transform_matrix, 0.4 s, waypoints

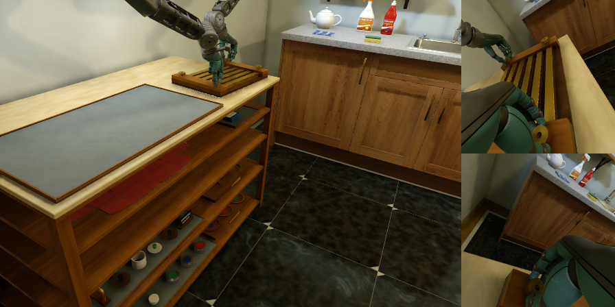R 269 -179 881, 2 0 -100, 8 -100 0, 20, tips 16 29 124, 24 63 125, 6 65 125, -10 41 63. L -16 80 881, -2 0 -100, -66 75 1, 22, tips 15 -26 124, 24 -64 125, 6 -64 125, -10 -41 65. Base. Camera -1090 826 1295, 68 -53 -50, -59 -80 5
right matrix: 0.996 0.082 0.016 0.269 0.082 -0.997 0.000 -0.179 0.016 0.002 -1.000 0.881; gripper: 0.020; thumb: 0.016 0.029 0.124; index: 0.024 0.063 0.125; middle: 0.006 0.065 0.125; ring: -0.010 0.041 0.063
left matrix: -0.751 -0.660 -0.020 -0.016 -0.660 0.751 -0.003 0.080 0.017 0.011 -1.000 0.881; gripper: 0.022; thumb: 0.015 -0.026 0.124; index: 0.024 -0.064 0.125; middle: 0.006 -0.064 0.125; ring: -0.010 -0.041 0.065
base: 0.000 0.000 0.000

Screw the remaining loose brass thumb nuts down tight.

right matrix: 0.983 -0.186 0.013 0.268 -0.186 -0.983 -0.001 -0.180 0.013 -0.001 -1.000 0.882; gripper: 0.006; thumb: 0.018 0.059 0.112; index: 0.022 0.048 0.120; middle: 0.005 0.051 0.119; ring: -0.010 0.041 0.059
left matrix: -0.896 -0.445 -0.014 -0.018 -0.445 0.896 -0.007 0.080 0.015 0.000 -1.000 0.881; gripper: 0.006; thumb: 0.017 -0.048 0.118; index: 0.022 -0.053 0.122; middle: 0.005 -0.053 0.121; ring: -0.010 -0.041 0.060
